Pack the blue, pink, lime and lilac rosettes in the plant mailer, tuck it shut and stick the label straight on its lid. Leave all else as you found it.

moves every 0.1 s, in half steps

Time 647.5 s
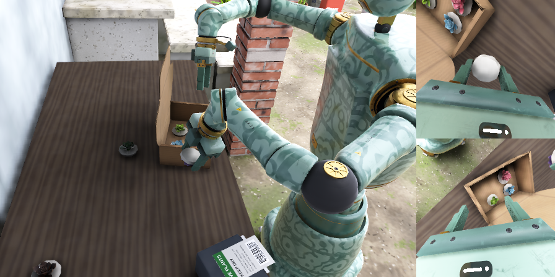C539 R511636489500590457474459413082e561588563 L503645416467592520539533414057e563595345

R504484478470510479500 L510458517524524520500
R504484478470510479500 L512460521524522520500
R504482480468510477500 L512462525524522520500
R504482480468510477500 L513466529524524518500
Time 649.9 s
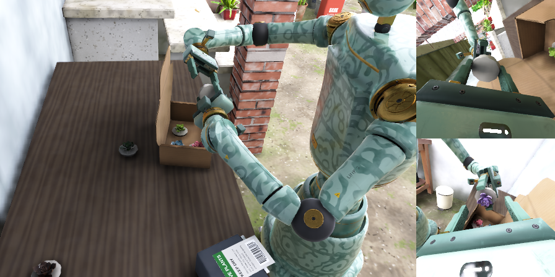C539 R512621472518518403422443475082e565614561 L513622465488502599435575491057e570635359

hold
hold
hold
R505504486494508501500
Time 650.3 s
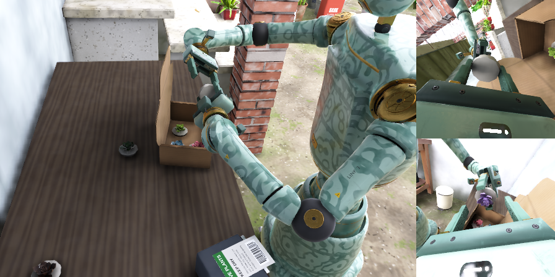C539 R512621472518518403422443475082e565614561 L514622465488502599435575491057e570635359

R509506469490516499500
R510508459492516499500
R508506457494514499500
R506506455
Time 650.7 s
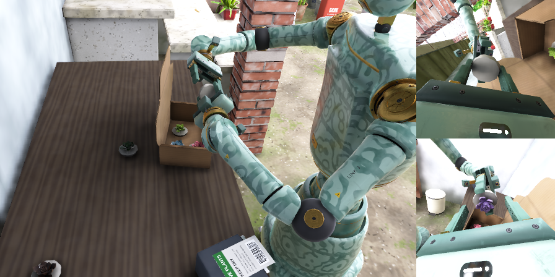C539 R513623465508512401420442486082e568620561 L514622465488502599435575490057e570635359

R504504459
R504502476
R503500492
hold
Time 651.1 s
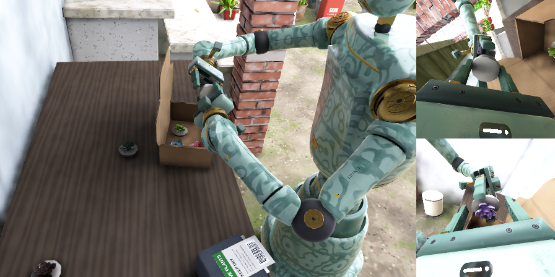C539 R514624459507512401419442488082e566621559 L514622465488502599435575490057e570635359

R500498500500500500497
R500498500500500500496
hold
R502500500500500500497
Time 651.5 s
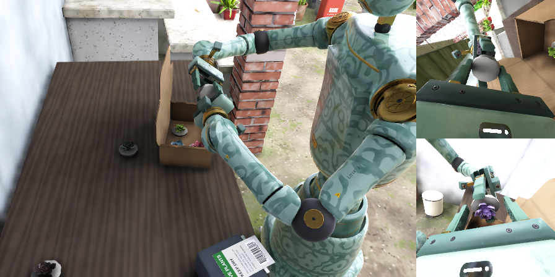C539 R514624459507512401419442488078e566621559 L514622465488502599435575490057e570635359

hold
R500500500500500500497
R500498500
R502498500500500502497
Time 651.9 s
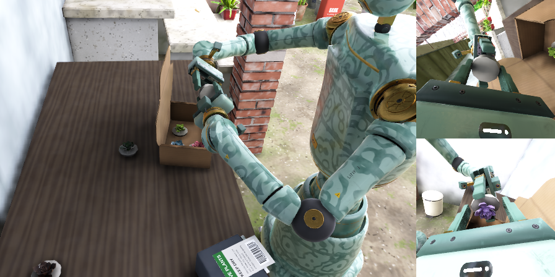C539 R514624459507512401419442488072e566621559 L514622465488502599435575490057e570635359

R502498500
R502498500500500500497
hold
R500500500500500500497
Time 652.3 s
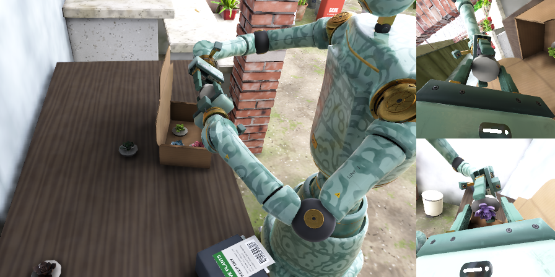C539 R514624459507512401419442488066e566621559 L514622465488502599435575490057e570635359

hold
R502498500500500500497
R502498500
R502498500500500500497
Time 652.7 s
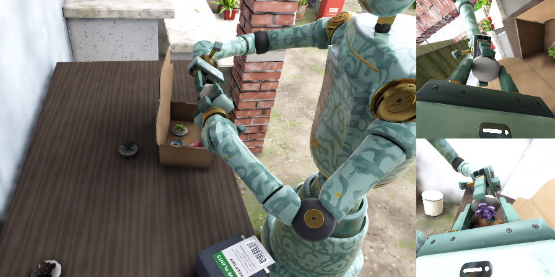C539 R514624459507512401419442488060e566621559 L514622465488502599435575490057e570635359

hold
hold
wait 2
L502500500500500500523
hold
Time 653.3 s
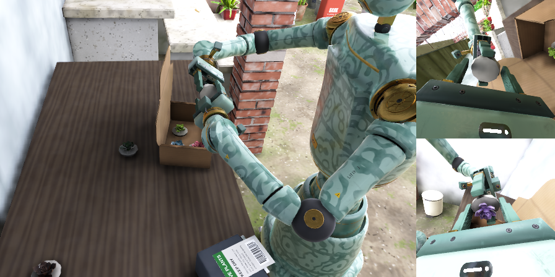C539 R514624459507512401419442488058e566621559 L514622465488502599435576490081e570635359

hold
hold
L503498488
L505498463
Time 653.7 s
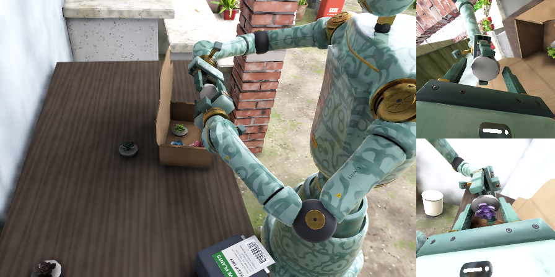C539 R514624459507512401419442488058e566621559 L514622464488502599435576490080e570635358

L505494441494502503497
L502490432485508507500
R500502502502498502500 L498486434477514510500
R500506504511494507500 L493486440471516513497
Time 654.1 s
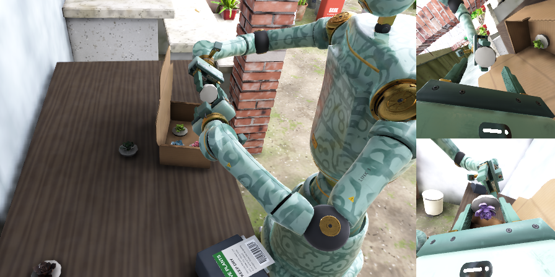C539 R514624460508513401420442486058e566621559 L514620450494513599430570486074e572629350

R502510504519490512500 L489486447467518513500
R503514506527488516500 L490484449467518515497
R503518508532486517500 L489484449467516515500
R503518508534484517500 L490484449469516513497
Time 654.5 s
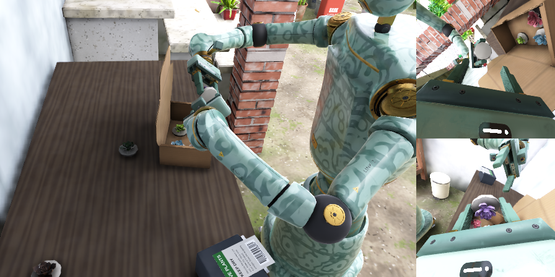C539 R514628461514534407429438467058e563614558 L511617439502536593421558480068e568618347

R503518508534484517500 L487484447467518513500
R501518510532484517500 L488484449467518515497
R501518512532484517500 L486484453467516515500
R501516510534484519500 L482486459467516515497
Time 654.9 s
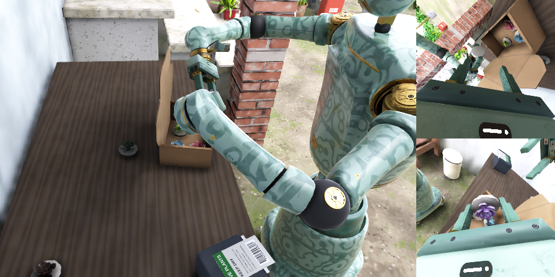C539 R514632463519556419442440445058e558605556 L508614429508557582413545478062e563607347

R501516510534486519500 L479484466467516513500
R499516512532486517500 L476484474467518513497
R499516512532484517500 L470486483467518515500
R499514512534484517500 L467486489469516515497
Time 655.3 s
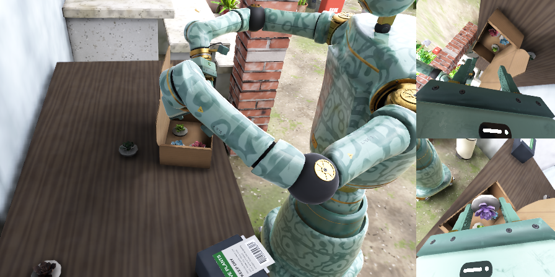C539 R514635466518575437457448426058e555596552 L502611424511575565407530480056e557597353

R499514512534484519500 L463486493469516515500
R499514512532484519500 L462484497467516515497
R497514512532484517500 L460484501467516515500
R497514514534486517500 L460484501467516515497
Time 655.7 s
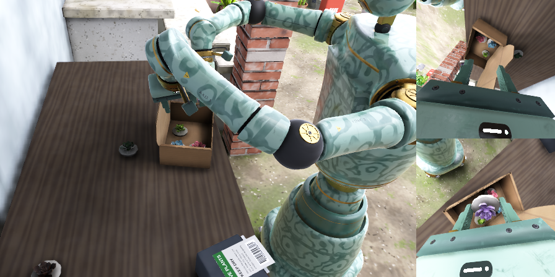C539 R513638468513590458472463411058e553588547 L494608423509589545402517486050e550587365

R497512512534486519500 L460486499467516515500
R497512512532484519500 L460484498467516515497
R497512512532484517500 L460488499467516515500
R497510514532484517500 L460496501469516515497
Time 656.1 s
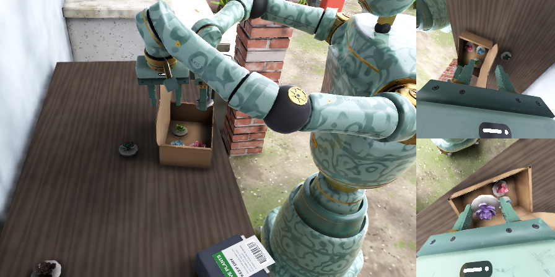C539 R512641471504598481486482403058e551581541 L485606423503597522400504496044e546578380

R495520512532486517500 L470512505477512510500
R495540510529486516500 L484532505486506505497
R495562506521490512500 L494538505
R494580505511494507500 L498522504500500502497
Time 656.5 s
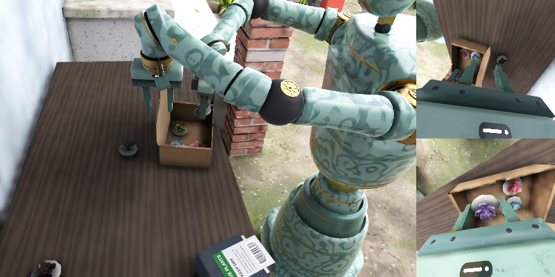C539 R510651473495600499496499400058e549579534 L481611423500599514400501500038e544579387

R496588502
R498584502 L502498502500500500497
R498572500
R498554500
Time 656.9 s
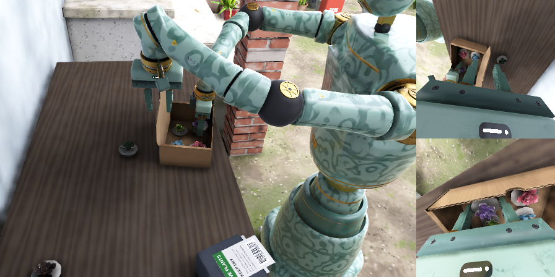C539 R510668474495600500496500400058e548589532 L481612424500599514400500500035e544579386

R500532500
R502514500
hold
R500500500500500500496
R500498500500500500509
hold
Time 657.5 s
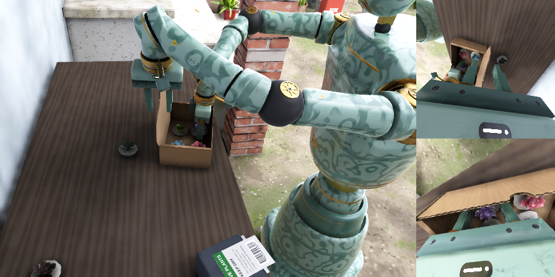C539 R510671474495600500496500400058e548591531 L482612424500599514400500500035e544579386

hold
hold
R502500500500500500513
hold
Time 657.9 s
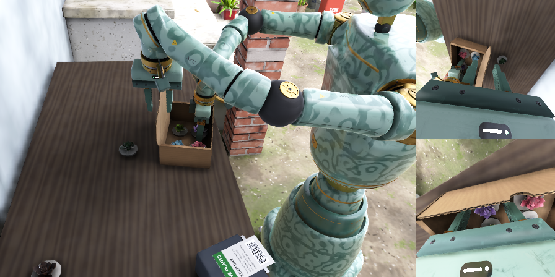C539 R510671474495600500496500400072e548591531 L482612424500599514400500500035e544579386

hold
hold
R502484500
R502460500
R504432500
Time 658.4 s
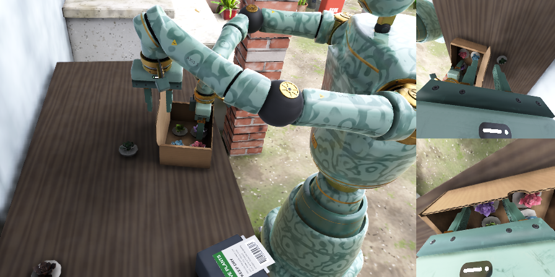C539 R510668473495600500496500400072e548589532 L481612424500599514400500500035e544579386

R506410499
R506398503500504500500
R505396506500510498500
R501412514500520498497
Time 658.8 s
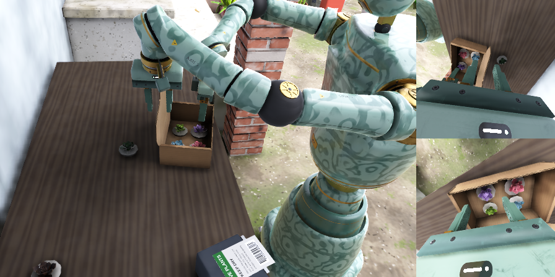C539 R511648474495600500493499400072e550577534 L482612424500599514400500500035e544579386

R496440520498530496500
R494462525496536496497
R492472525496538496500
R494472525496538496497
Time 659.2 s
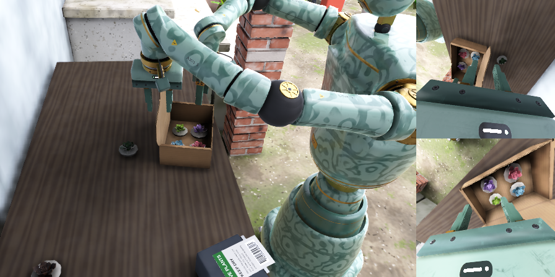C539 R509638479497600498469497405066e552572538 L482612424500599514400500500035e544579386

R494472525496538496500
R492472525498538496497
R492474527498536496500
R490472527496536496497
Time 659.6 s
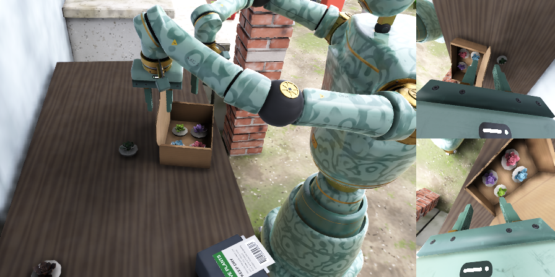C539 R508632484499600496444496417060e553571542 L482612424500599514400500500035e544579386

R490470529496538496500
R490468529496538496497
R491468531498538496500
R489468531498536496497
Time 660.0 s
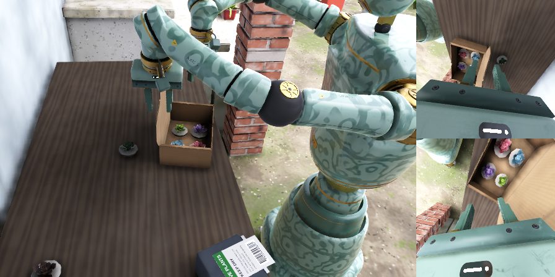C539 R505626490500600493424496435054e555569546 L482612424500599514400500500035e544579386

R489466531496538496500
R485464533496538498497
R485464535498538496500
R479464536498536496497
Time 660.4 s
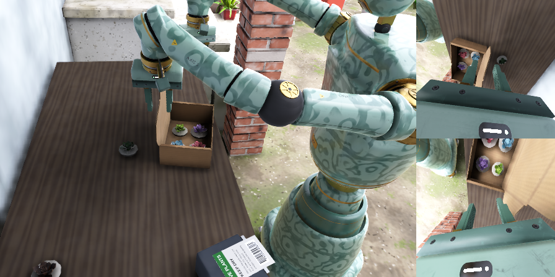C539 R502619497500600491409497459048e557566549 L482612424500599514400500500035e544579386

R475464536496536496500
R465466533496538496497
R452468526496538496500
R441468517498536498497
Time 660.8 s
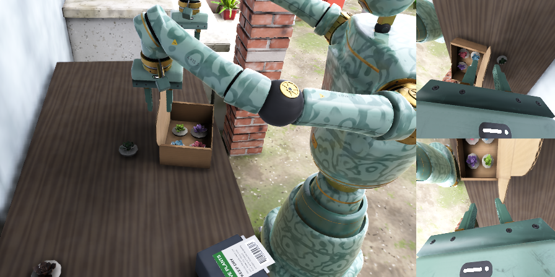C539 R495612504500599487401499485042e557564546 L482612424500599514400500500035e544579386

R436470508498536498500
R450488500498528498497
R473520494
R492532497
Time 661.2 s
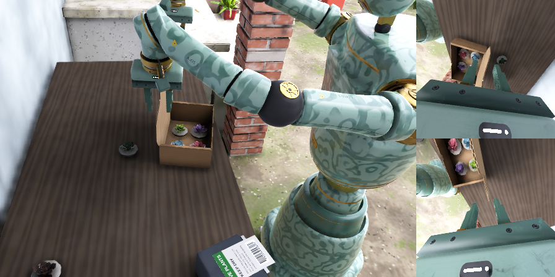C539 R484610505500599486400500504036e553566535 L482612423500599514400500500035e544579386

R500518498
hold
hold
hold
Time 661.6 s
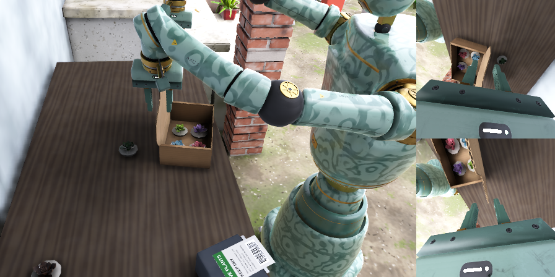C539 R484612504499599486400500504036e552567536 L482612424500599514400500500035e544579386

R502500500500502500500
hold
R502500500500500500500
hold
hold
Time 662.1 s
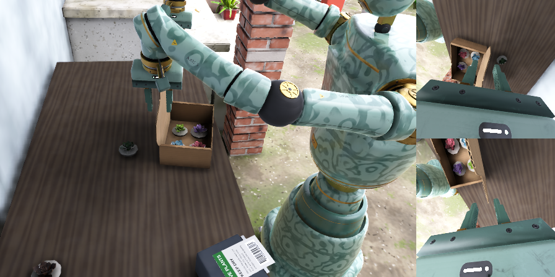C539 R484613504499599486400500504036e552567536 L482612424500599514400500500035e544579386

R502516498 L500518504500500502500
R500536496500502500500 L501536506
R499550494500502502500 L499550506
R499552494500502502500 L499552508
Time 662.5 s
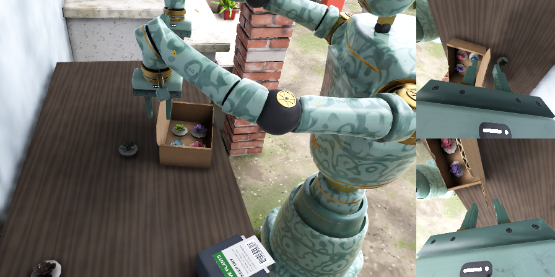C539 R484621503498599486400499505036e552570537 L481620425500599514400500499035e544584385

R502548496 L499548508500498500500
R502540496500502500500 L501538506
R500522498 L500522504
L502506502500500502500
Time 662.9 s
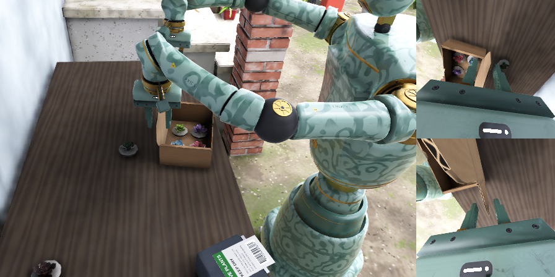C539 R484628503498599486400499506036e551574539 L481627426499599514400500499035e544589385

hold
R502498500500500502470 L502498500500500500471
R502498500
R502498500500500500500
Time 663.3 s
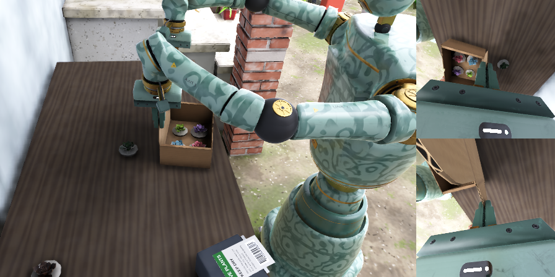C539 R484628503498599486400498506002e551574539 L481626426499599514400499499003e544589385

hold
hold
hold
hold
R504498500500508500500 L502498500500496500500
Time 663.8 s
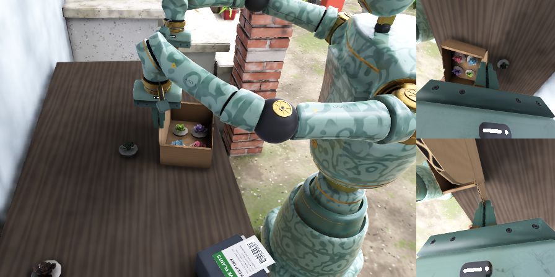C539 R484628503498599486400499507002e551574539 L481626426499599514400499499003e544589384

R508498499500518500500 L504498500500492500500
R512498497500528500500 L510498501500480500497
R516498497500534500500 L516498503500468500500
R518498494500536500500 L516498503500464500500
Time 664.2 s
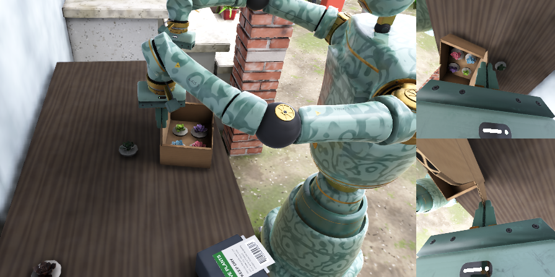C539 R486628502495599487404499527002e553574543 L483626426497599514402499482002e544589381

R516498495500532500500 L514498503500468500500
R510498497500520500500 L508498503500480498500
hold
hold
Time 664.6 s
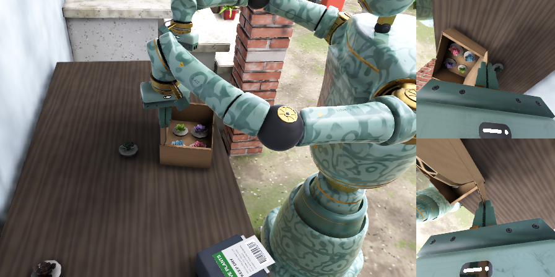C539 R488628502494599488408499539002e554574545 L484626427496599513404500470002e545589379

L502498500500500500500
R502498498500502500500 L504498500500498500500
R506498495500514500500 L508498501500486500500
R509498493498526500500 L512498503500472500500
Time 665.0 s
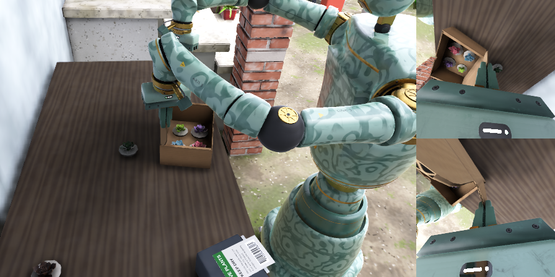C539 R488628502493599488410499544002e554574545 L485626427495599513407500464002e545589378

R513496493498534500500 L515498507500466500500
R515496491500536500500 L515498507500464500500
R513498491500536498500 L513498509500464500500
R513498489500536498500 L513498509500464500500
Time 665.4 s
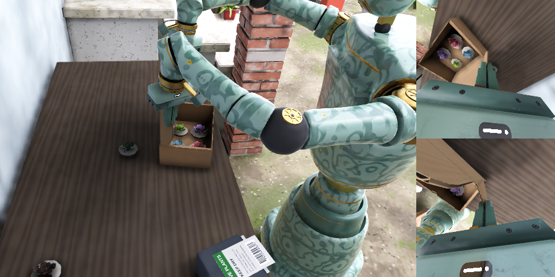C539 R491627500491599490424500565002e555573548 L488626428492599512419500442002e546587375

R513500487500540500500 L513498511500462500500
R515500485500540502500 L515498513498460502500
R517500484500540502500 L515498513500460504500
R515498485500538502500 L515500513500462504500
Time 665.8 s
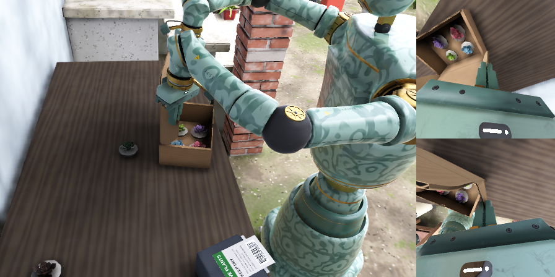C539 R494628497486599493446499584002e555573549 L490627430488599509439499421002e547585373

R515500485500538502500 L513500513500462504500
R513500485498536502500 L513500515501464506500
R513500485498534502500 L513500515501466506500
R513502485498534502500 L513500513501468506500
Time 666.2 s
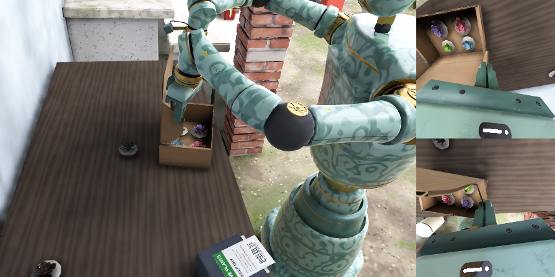C539 R496628494482598496470498595002e555573549 L493627433483598506461499408002e547583373

R515504485498536504500 L513502515501466508500
R515506483499536506500 L513504515501464512500
R517508482497536508500 L518506517503464516500
R521510482497534510500 L519510514504466520500
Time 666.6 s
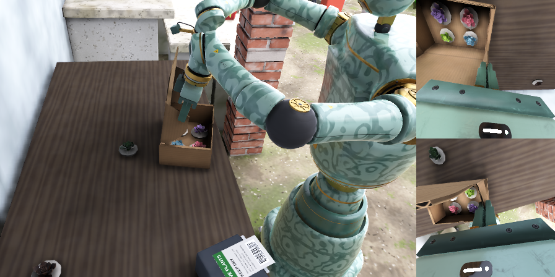C539 R498630491475597500496499600003e555574548 L496629436474597503487499401002e547581372

R527518486495530516500 L525516512506472526500
R531524487494524523500 L529522510505478532500
R533532491496514526500 L533528505503486538500
R534538495498506528500 L532536501501492540500
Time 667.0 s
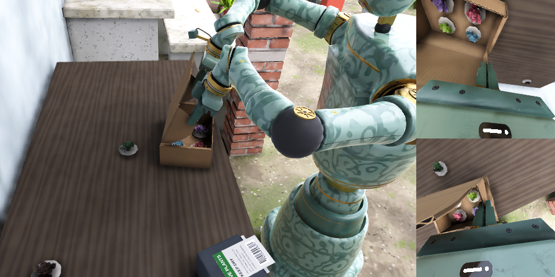C539 R504634489457590503511502599003e556576552 L502634437452587502501503400002e549582367

R532544497499500530500 L530540499501498540500
R528546498498498528500 L524542500499500538500
R524548498500498526500 L520544500499500536500
R520546496500498524500e496520496 L516542499499500534500
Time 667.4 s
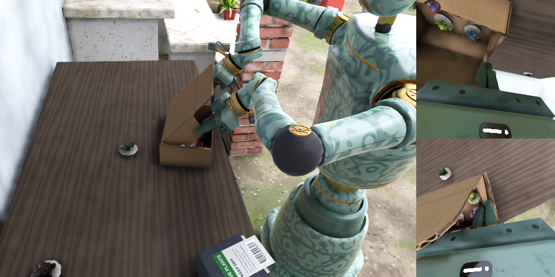C539 R510642488437577503510505599003e557581555 L508642437427568504501506400002e550590364

R513538493500498520500e492482481 L510536499498500524500
R508528497501498514500e491446465 L506524499497500512500
Re496450474 L502514502
R504512502 L500508502497502494500
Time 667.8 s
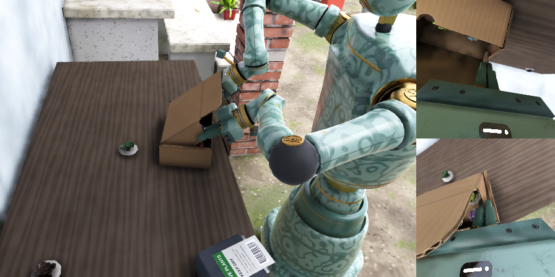C539 R511646488429570503510506599003e556574550 L509645437419558504500507400002e550597364

L500506502
hold
R502508500
R502508500500498496531
